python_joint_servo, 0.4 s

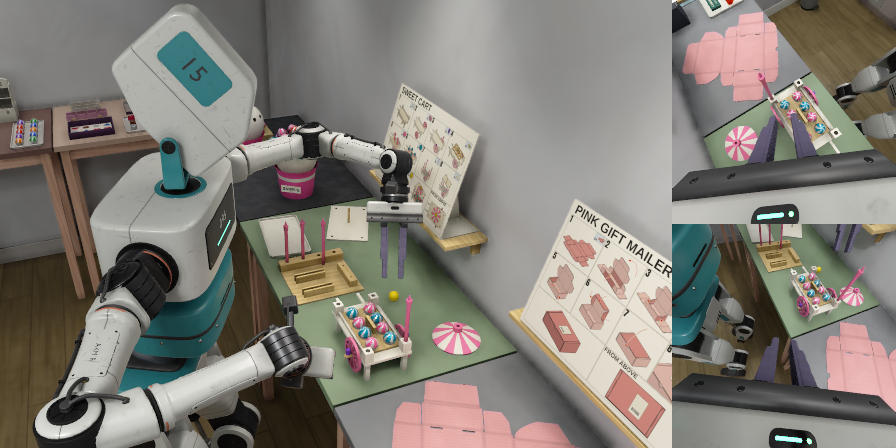R joints 116 84 -114 125 -55 64 -54, 346 -200 212, 3 65 -76, 100 -4 0, 20. L joints 87 49 -80 94 110 -75 -44, 502 133 209, 3 -52 -85, -100 -5 -1, 26. Torso joints 370. Base. Camera 481 -1050 1054, -8 85 -52, 99 10 1
right.servo_j([2.029, 1.468, -1.997, 2.188, -0.962, 1.111, -0.950])
right.gripper.move(0.020)
left.servo_j([1.527, 0.854, -1.400, 1.636, 1.922, -1.301, -0.769])
left.gripper.move(0.026)
torso.move(0.370)
base.move(0.000, 0.000, 0.000)

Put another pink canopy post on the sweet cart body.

right.servo_j([2.026, 1.468, -2.005, 2.190, -0.968, 1.103, -0.953])
left.servo_j([1.490, 1.123, -1.396, 1.704, 2.057, -1.391, -1.076])
torso.move(0.373)
